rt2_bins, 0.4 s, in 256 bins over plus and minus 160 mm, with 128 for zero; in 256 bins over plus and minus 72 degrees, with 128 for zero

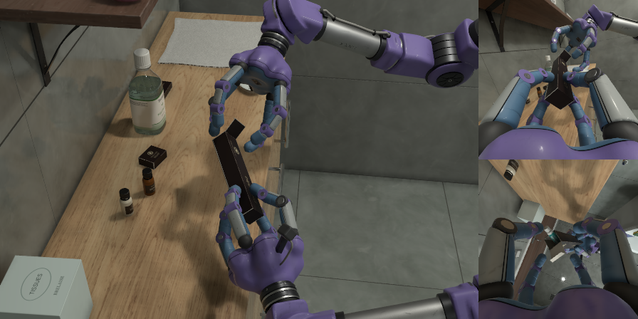R 691 -246 204, 49 67 -55, -65 70 28, 86, tips 0 -53 179, 53 0 179, 0 53 179, -53 0 179. L 699 -92 166, 14 -97 20, -82 0 57, 27, tips 0 26 179, 25 0 180, 0 -21 179, -26 0 180. Camera 815 658 873, -11 -77 -63, -99 15 0

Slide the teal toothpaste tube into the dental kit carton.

0 122 144 131 129 129 128 143 128 128 128 128 128 128 128 128 128 128 128 128 128 128 128 128 128 128 239 128 128 128 128 128 128 128 128 128 128 128 128
